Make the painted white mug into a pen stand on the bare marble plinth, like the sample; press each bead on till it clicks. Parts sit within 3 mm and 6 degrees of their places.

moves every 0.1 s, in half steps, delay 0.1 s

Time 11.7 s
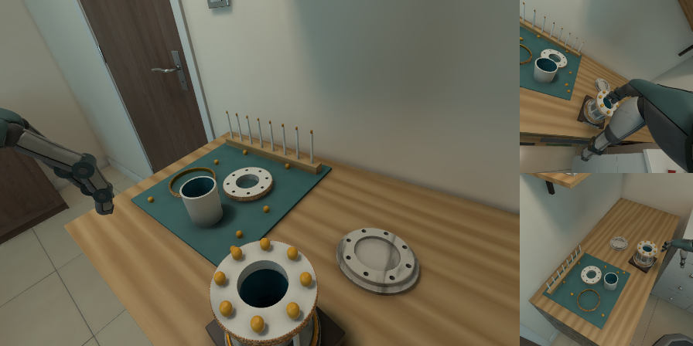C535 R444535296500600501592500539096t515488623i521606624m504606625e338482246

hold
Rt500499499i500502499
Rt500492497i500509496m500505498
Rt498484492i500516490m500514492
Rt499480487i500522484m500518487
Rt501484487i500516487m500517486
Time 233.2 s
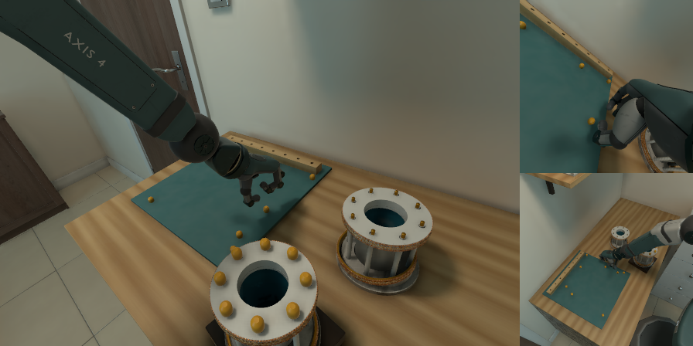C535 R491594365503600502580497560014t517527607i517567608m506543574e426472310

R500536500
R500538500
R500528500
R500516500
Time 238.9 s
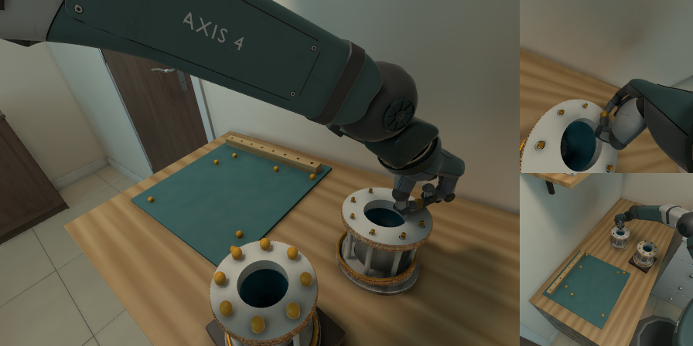C535 R552577330503600501596497528003t517533607i518558609m507543568e447488294

R500494500t500495501i499504500
R499480501t500491500i499510499m500500502
R496466507t500494499m500500504
R487468527503500500500t500498499m500500504
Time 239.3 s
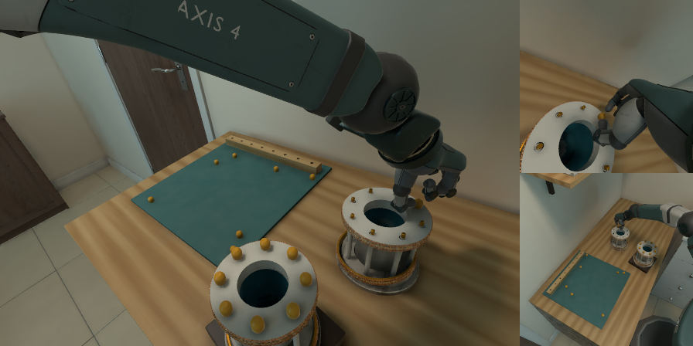C535 R552574330503600501596497528013t517526607i517565608m507543570e447488294

R476480547504498502500t500501500i500501500m500500503
R464500567507498504500
R457516580508498503500t500501500m500500501
R454524585510498502500
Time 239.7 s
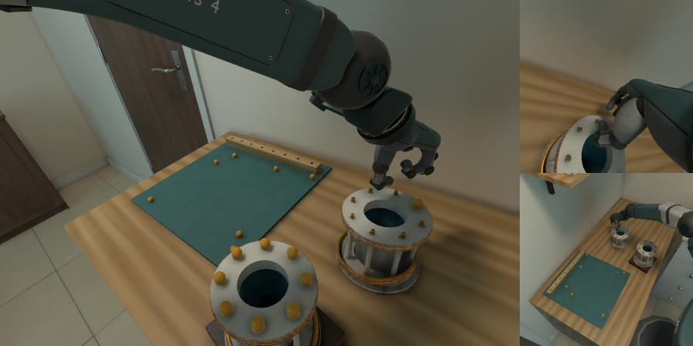C535 R546572341501600505596497529015t517526607i517568608m507543573e444485297

R454528585510498502500
R454530585510498504500m500500501
R455530587510498504500
R454532588508496503500
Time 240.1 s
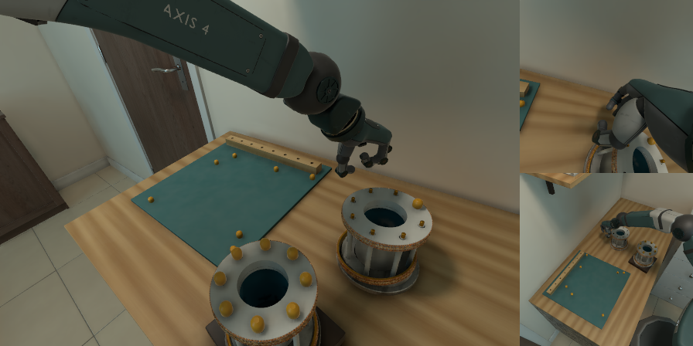C535 R537578360499599512595497531014t517526606i517568608m507543574e441486305

R454532585508496503500
R454534585510498502500
R457538582510498502500
R460546574508498503500
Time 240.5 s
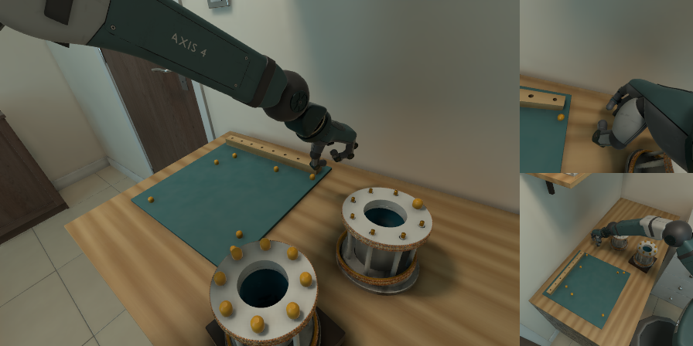C535 R527586380497598520594496533014t517526606i517568608m507543574e439491315

R464554564506498503500
R475556546504498502500
R484550529503498500500
R491540514503500500500
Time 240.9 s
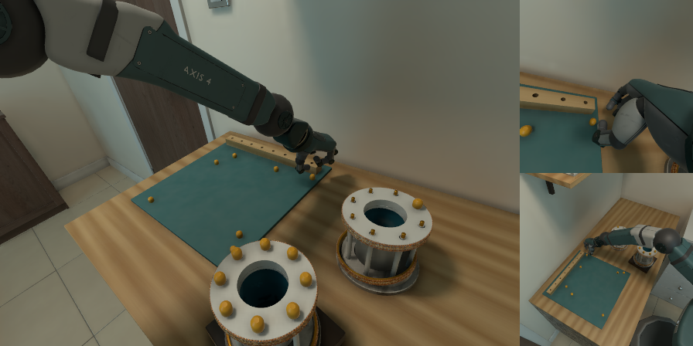C535 R522596390495597523594497535014t517526606i517568608m507543574e439497320

R496528507
R497516503
hold
R500500500
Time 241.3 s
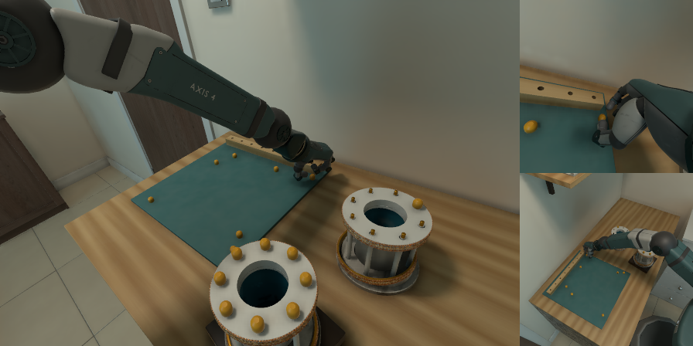C535 R521602392495597524594497534014t517526606i517568608m507543574e440502322

hold
hold
R503510500t500505500i500495500
R504520502
R503522503i501495500
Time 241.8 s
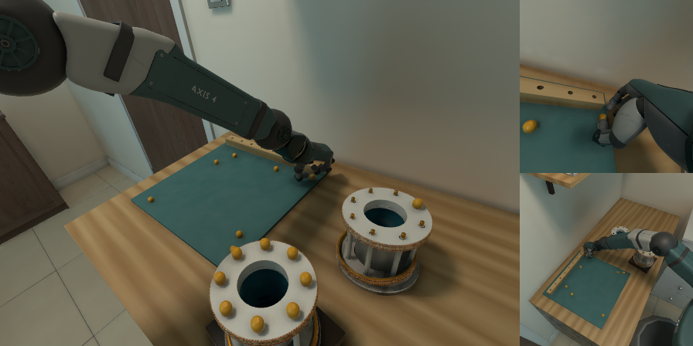C535 R521604392495597524594497534009t517530607i518564608m507543574e441504322

R501514501i501495500
R500506500t500501500i501495500
Rt500502500i500495500
Rt500503500i500495500
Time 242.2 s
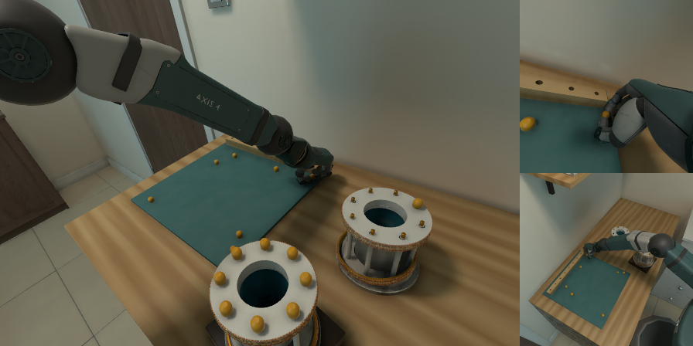C535 R521606392495597524594497534005t518532607i518559608m507543574e441505323

Rt500500499i500499499
Rt500500499i500498498m500500498
Rt500501499m500500497
Rt500503499i500497499m500500497
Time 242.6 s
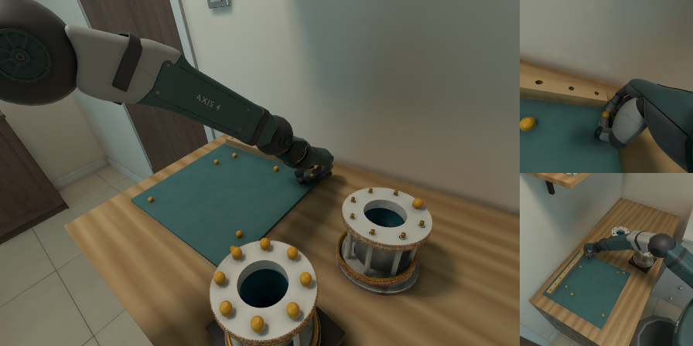C535 R521606392495597524594497534004t517532606i518558608m507543573e441505323

R500494497m500500497
R502474493m500500497
R507452485500502500500
R519438462500506500500
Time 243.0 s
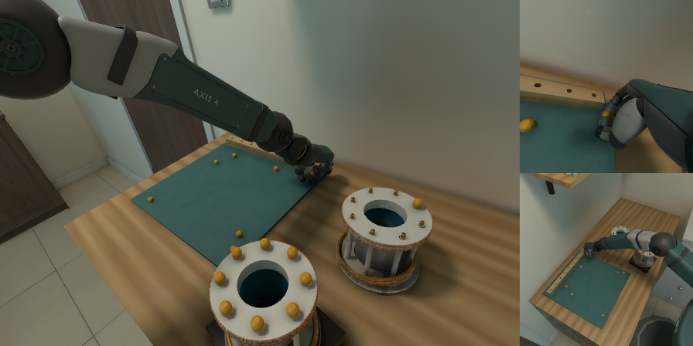C535 R522602391495597524594497534002t517533606i518558608m507543569e441503322

R533432439500510500500
R539434422500514500500
R542440416500514500500
R545444413500514500500
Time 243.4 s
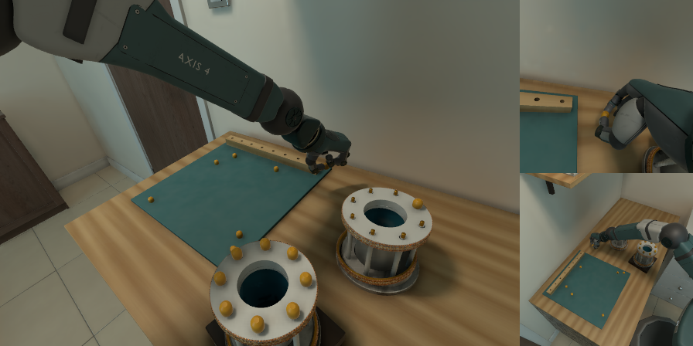C535 R529587375498597525597496525002t517533606i518558608m507543569e440490313

R546446412499516501500
R545448411499516501500
R545448411500516500500
R543452412500514500500
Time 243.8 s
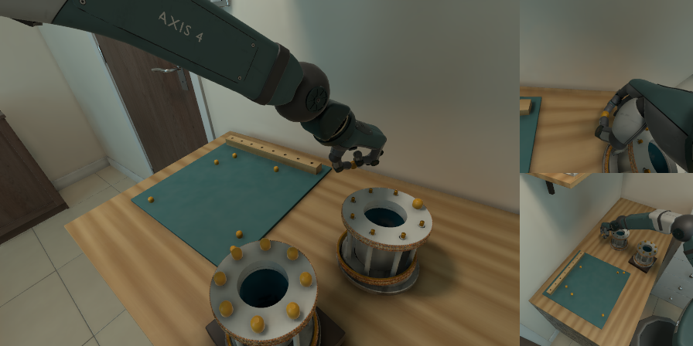C535 R537577359500597525599497515002t517533606i518558608m507543569e441485306

R543458415500514500500
R537474426500512500500
R530490439500510500500
R519506459499506501500
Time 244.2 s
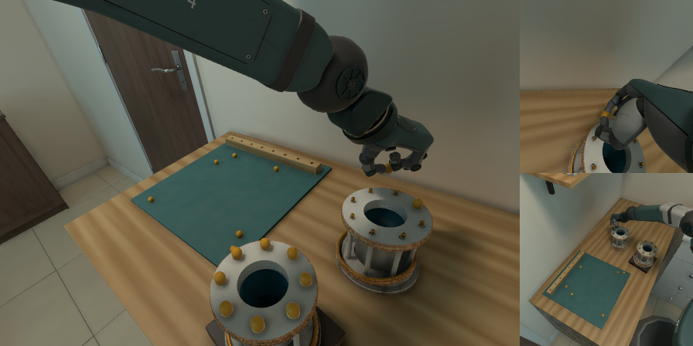C535 R545569342502597525600496505002t517533606i518558608m507543569e441481298

R512518478
R506516492499502499500
hold
hold
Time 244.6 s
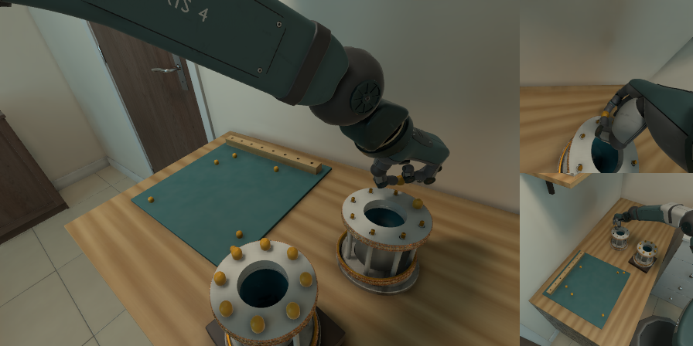C535 R548572338503597524600497503002t517533606i518558608m507543569e443482296

R499500499500500500500
R500500500
hold
R500500500
R500510503
R498520507
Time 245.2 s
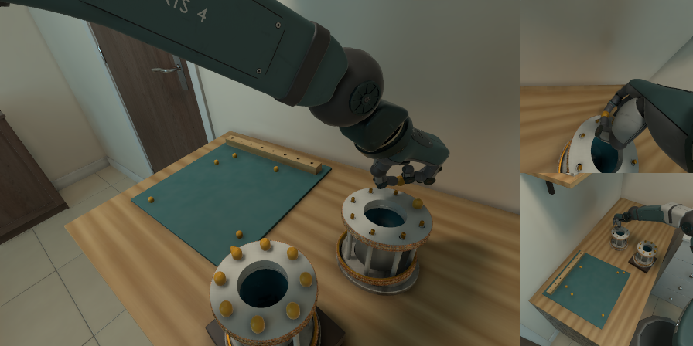C535 R547572338503597524600497503002t517533606i518558608m507543569e443482296

R500520506499500501500
R499514501
R499508501500500500500
R499508501
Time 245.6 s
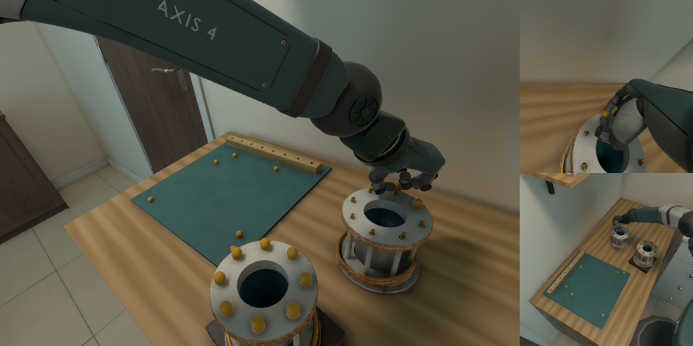C535 R547576339502597524600497503002t517533606i518558608m507543569e444484296

R500510500
R500512500
hold
R500502500
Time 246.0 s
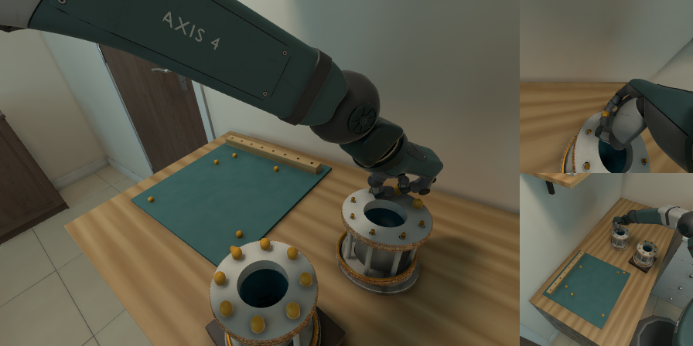C535 R547578339502597524600497503002t517533606i518558608m507543569e445485297

hold
hold
Rt500501500i500498499
R500498500t501500500i500499500
R500496500t500498500i500502500
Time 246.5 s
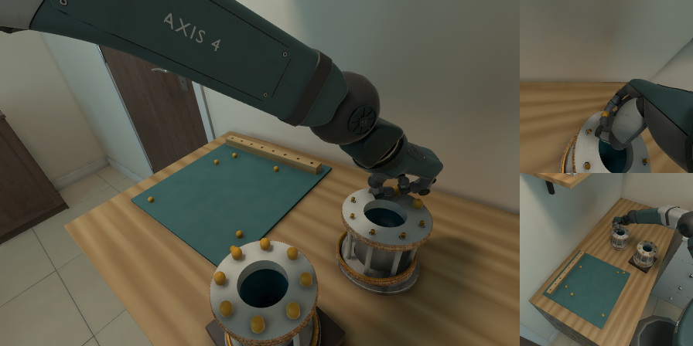C535 R547578339502597524600497503002t517533606i518558608m507543569e445485297

R500494500t500495501i500504500
R497480500t499491500i499510499m500500501
R490466501499498501500t499494499m500500503
R467466503497494500500t499498499i499505499m500500504
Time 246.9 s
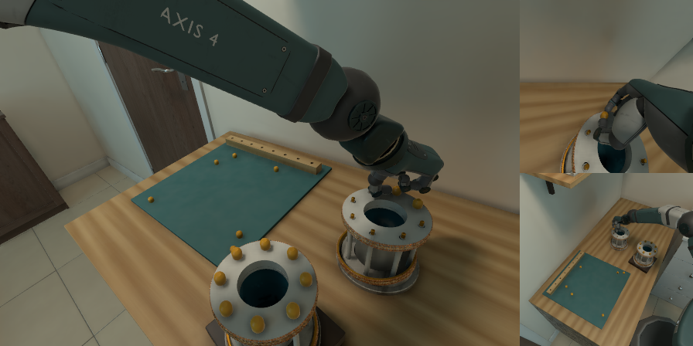C535 R547576339502597524600497503011t518528607i518563608m507543569e444484296

R443480507494488500500t500501500i500501500m500500504
R421498509493484498500
R408514510490482498500
R402524510490480498500
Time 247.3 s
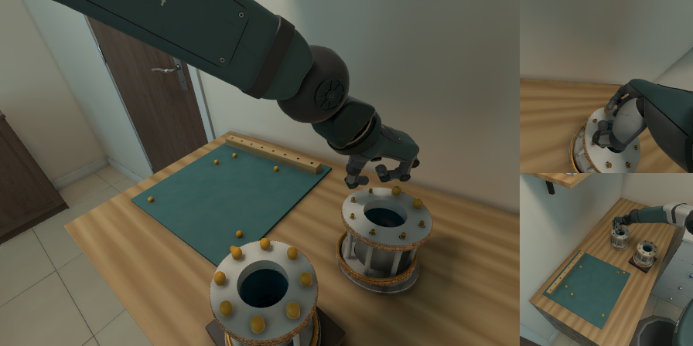C535 R536571340501598521599497511015t517526606i517568608m507543574e437475296

R402528513490480498500
R402528513490480498500
R403528514490478498500
R403528514490478498500
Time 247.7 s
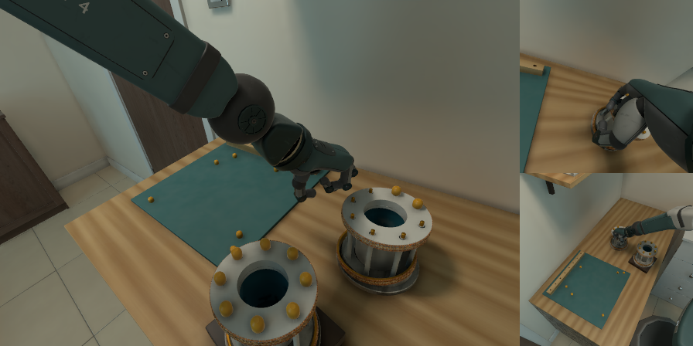C535 R513578342500599513596496528015t517526606i517568608m507543574e427466297

R401530514490478498500
R402534513492476497500
R406536515492476497500
R413546513493478498500
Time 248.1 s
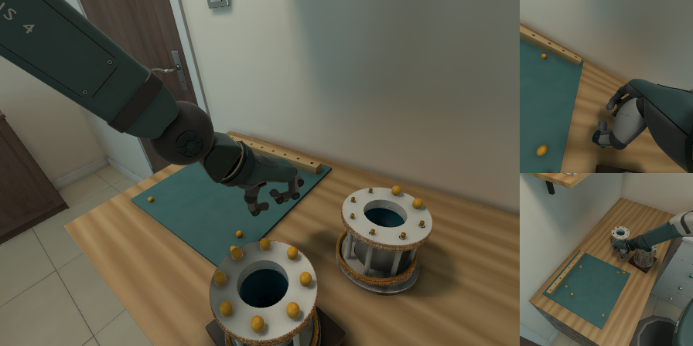C535 R492585345501600506589496545015t517526606i517568608m507543574e421463299

R423552512494480497500
R443556510496484498500
R464554506497490500500
R483542505
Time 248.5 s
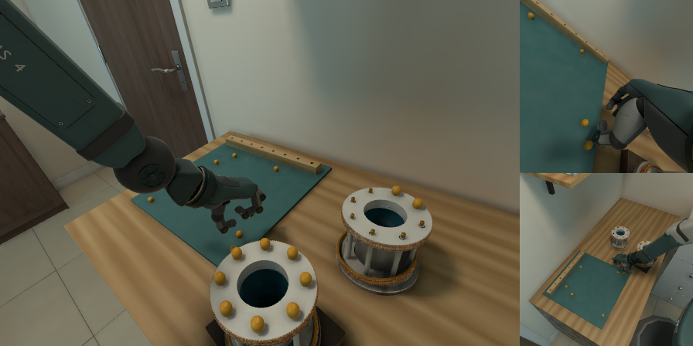C535 R479594347503600502583496555015t517526606i517568608m507543574e421465303

R491530503500498500500
R497516500
R500506500
hold
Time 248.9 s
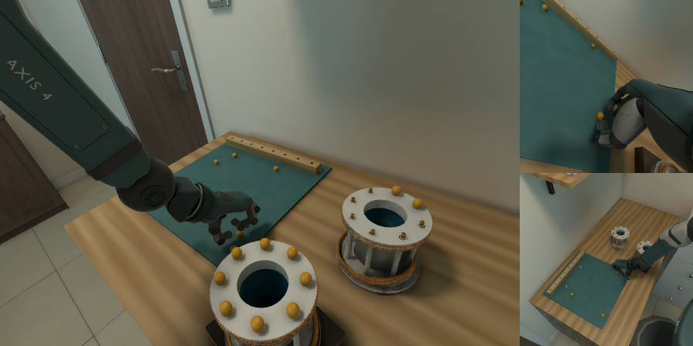C535 R476601347503600502582496557015t517526606i517568608m507543574e424469307

hold
hold
R501510504t500505500i500495500
R503518506
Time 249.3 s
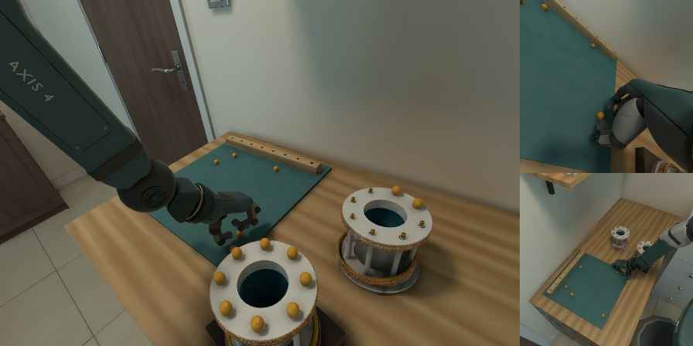C535 R476602347503600502582496557014t517526606i517568608m507543574e424469307

R503520503i500495500
R500514500i501495500
R500508500i501495500
Rt501502500i501495500
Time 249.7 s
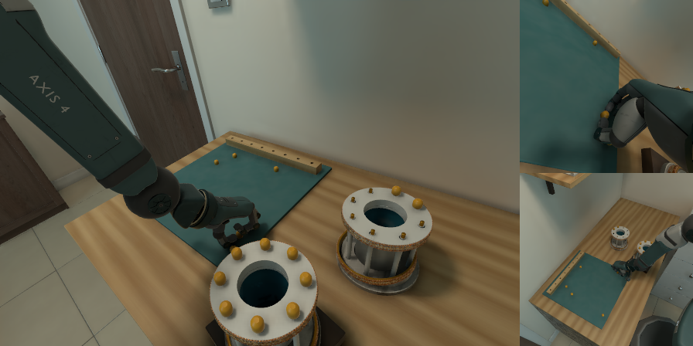C535 R477605348503600502582497557006t517531607i518560608m507543574e427472309

R500500500t500503500i500495500
Ri500497500
Rt500501499i500498499m499500499
Rm500500497
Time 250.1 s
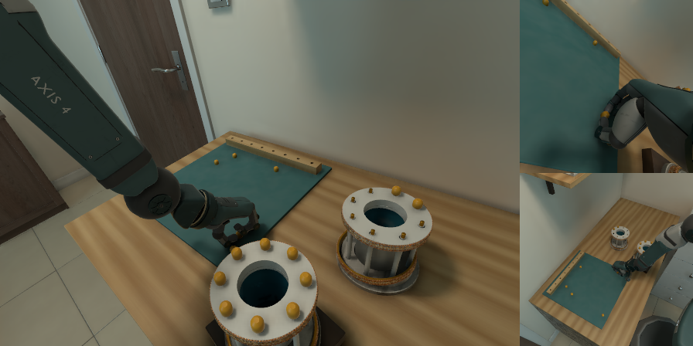C535 R477605348503600502582496557003t517532607i518558609m507543574e427472309

hold
R500494500t500503499i500497499m500500497
R501474499m500500497
R509454497500502500500
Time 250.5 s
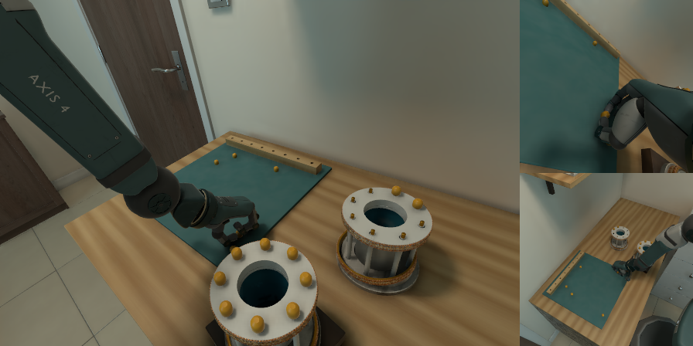C535 R477603348503600502582496557002t517533607i518557609m507543570e426470308

R529436489500506500500
R551428482500510500500
R570434475500512500500
R581446470500514500500
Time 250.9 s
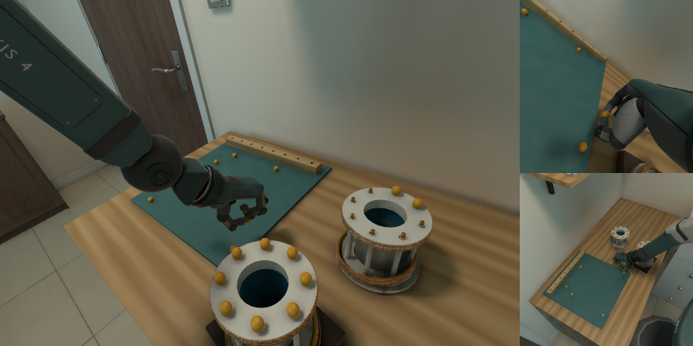C535 R484591345503600502585496553002t517533607i518557609m507543569e422465302

R590456467500516500500
R596460464500516500500
R594464463500514500500
R594466463500514500500
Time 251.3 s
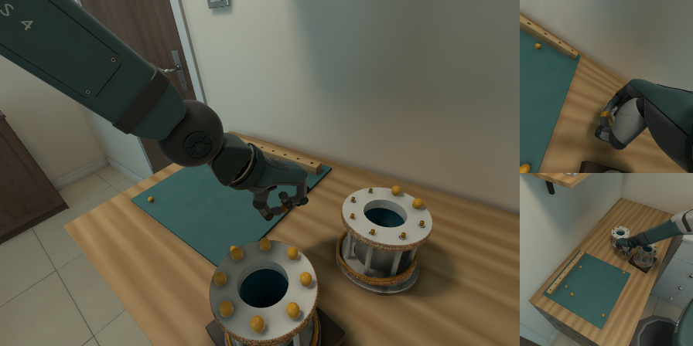C535 R503581338503600502590497543002t517533607i518557609m507543569e423464297

R594464463500514500500
R594464463499512499500
R594466463499512499500
R596468464500512497500
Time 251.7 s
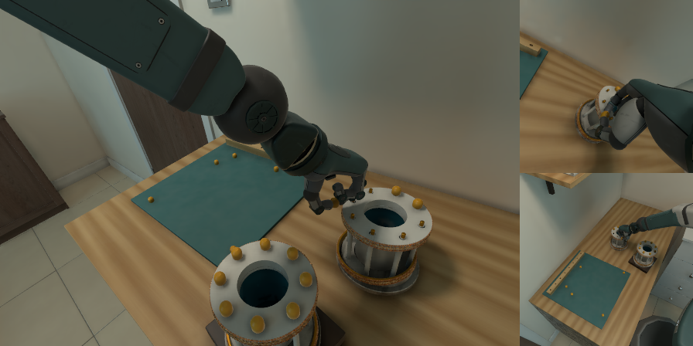C535 R523574331503600501594497534002t517533607i518557609m507543569e429467293

R593470464500510497500
R586476465500510500500
R573490472500508500500t500502499i501496498
R559504477500506497500
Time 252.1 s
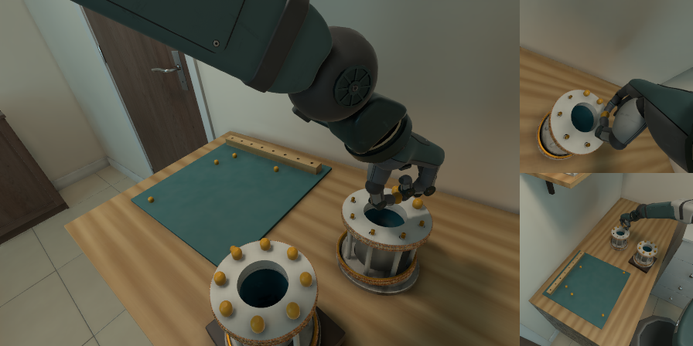C535 R544568323502600501597497526002t517533607i518557609m507543569e440476290

R537514484
R517518492
R506514497500500500500
hold
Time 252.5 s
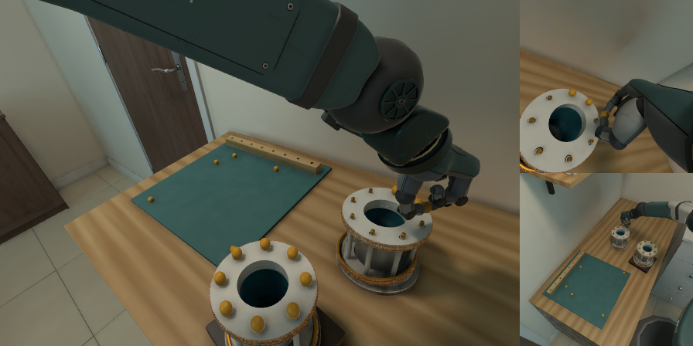C535 R549571321503600501597497525002t517533607i519557608m507543569e443480290

R500502500
hold
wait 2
R500510500
R500520500
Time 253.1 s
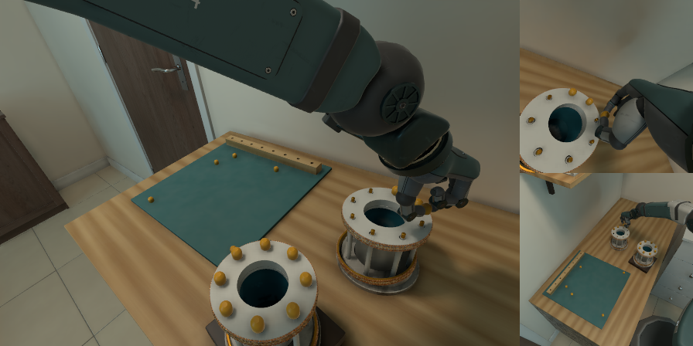C535 R549571321503600501597497525002t517533607i519557608m507543569e444481290

R500520500500500503500
R500512500
R500508500500500500500
R499510501
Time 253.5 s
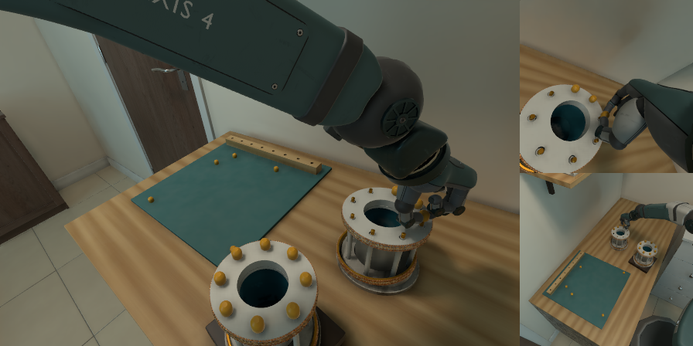C535 R549575321502600501597498524002t517533607i519557608m507543569e445483290

R499512501
R500510500
R500506500
hold
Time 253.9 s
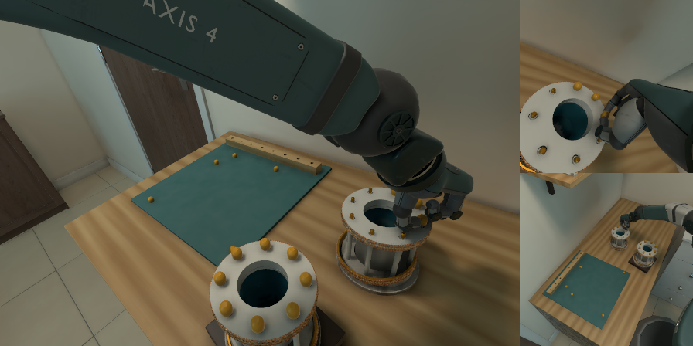C535 R549577321502600501597498524002t517533607i519557608m507543569e445484291

hold
hold
Rt500501500i500498499
R500498500t501500500i500499500
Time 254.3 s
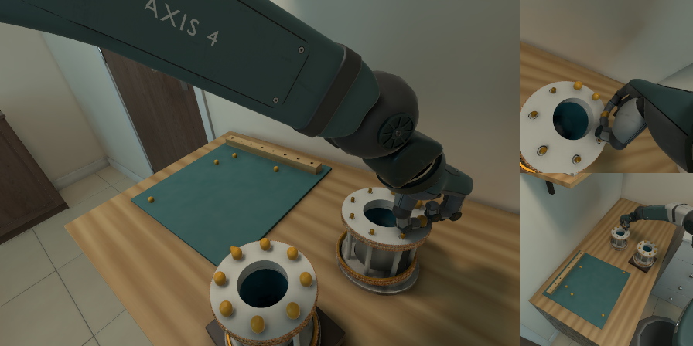C535 R549578321502600501597497524002t517533607i519557608m507543569e445484291

R500496500t500498500i500502500
R499492499t500496500i500504500
R496478498t499491501i499511499m500500501
R489464503t499493499m500500503
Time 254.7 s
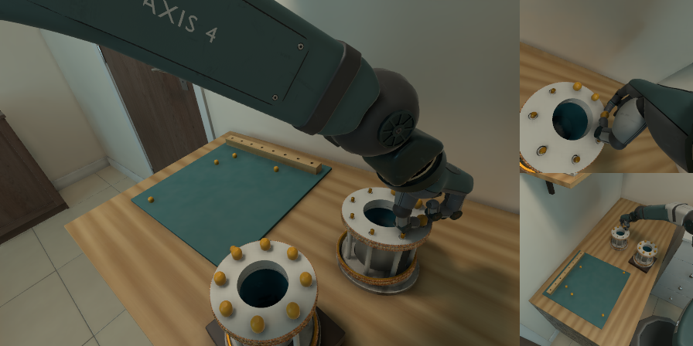C535 R549576321503600501597497524007t518530607i518561609m507543569e444482290

R462466509500496500500t500498499i499505499m500500504
R433478514500494500500m500500504
R410494519500492500500
R398508520500492500500
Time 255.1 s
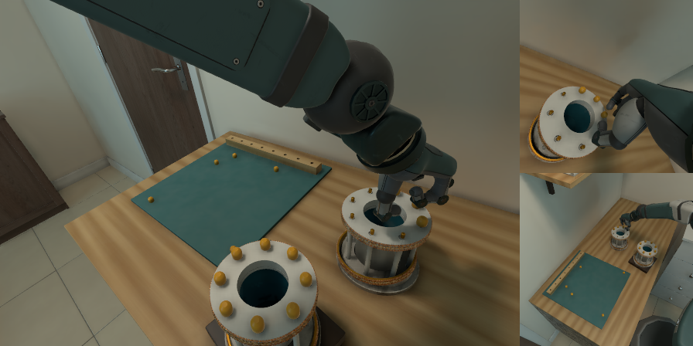C535 R541570322503600501596497527015t517525606i517568608m507543573e439475290

R393516521500490500500
R393520524500490503500
R392522525500490503500
R393524524500488500500
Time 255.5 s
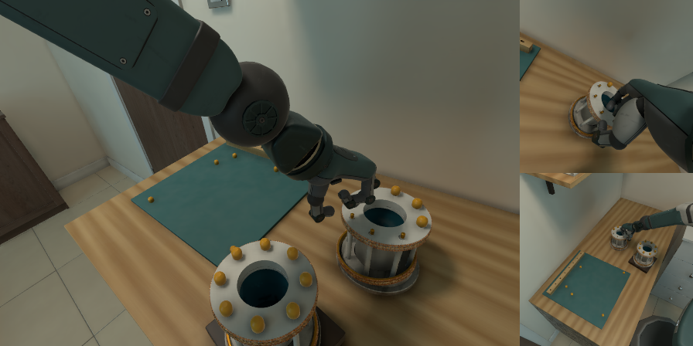C535 R519573327503600501594496533015t517526606i517568608m507543574e427465291

R393522524500488500500
R395524526500486503500
R395530526499486501500
R400540523500486500500
